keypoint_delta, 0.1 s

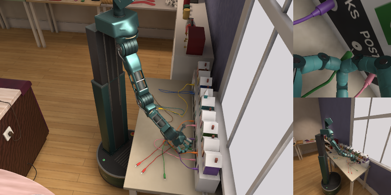R 288 1258 898, 65 76 -10, 24 -33 -91, 1, tips 0 -10 137, 4 2 135, -9 5 138. Base. Camera 1309, 1 67 74, 100 -2 0

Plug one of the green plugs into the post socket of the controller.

R497498502502499496500502504t500509494i493496495m511494491 B500500500
